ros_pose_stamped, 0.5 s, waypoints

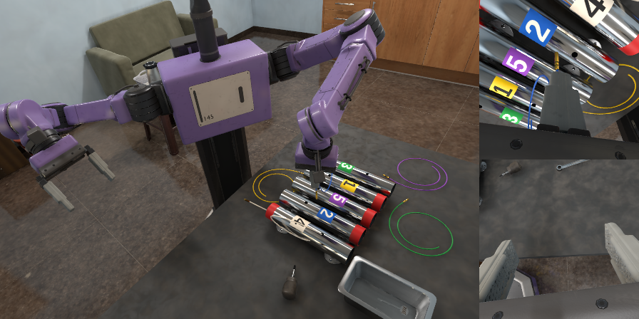R 410 -393 308, 58 40 -71, 57 -82 0, 94. L 487 131 164, -10 8 -99, -61 -79 0, 0. Base. Camera 959 -167 737, -74 17 -65, 33 94 -13
right_pose: {position: {x: 0.4104, y: -0.3930, z: 0.3085}, orientation: {x: -0.880, y: -0.278, z: -0.367, w: 0.114}}
right_gripper: {position: 0.0940}
left_pose: {position: {x: 0.4867, y: 0.1309, z: 0.1638}, orientation: {x: -0.945, y: 0.322, z: 0.060, w: 0.019}}
left_gripper: {position: 0.0000}
base: {forward: 0.0000, left: 0.0000, turn_left: 0.000}

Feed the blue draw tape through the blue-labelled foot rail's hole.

right_pose: {position: {x: 0.4102, y: -0.3931, z: 0.3085}, orientation: {x: -0.880, y: -0.278, z: -0.367, w: 0.113}}
left_pose: {position: {x: 0.4539, y: 0.1182, z: 0.1270}, orientation: {x: -0.992, y: 0.108, z: 0.062, w: 0.006}}
